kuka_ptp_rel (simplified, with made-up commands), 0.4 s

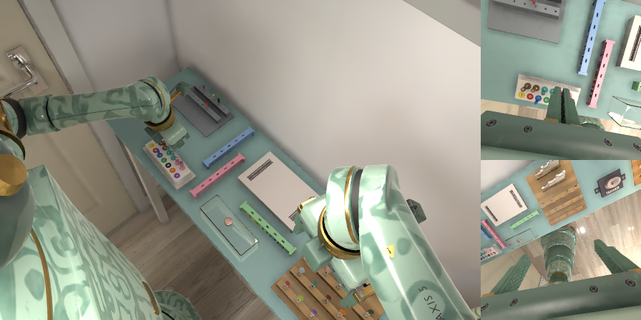R joints 113 31 -103 111 -104 98 -133, 397 -107 368, 0 0 -100, 0 -100 0, 110. L joints -8 43 -6 121 68 -108 71, 338 355 106, 21 4 -98, 20 -98 1, 3. Torso joints 440. Base. Camera 211 -181 932, 25 43 -87, 88 -48 1

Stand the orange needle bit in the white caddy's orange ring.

L: PTP_REL {A1 -5.96, A2 -0.33, A3 -1.03, A4 6.42, A5 -3.48, A6 0.14, A7 3.11}
L: GRIP(3.7)
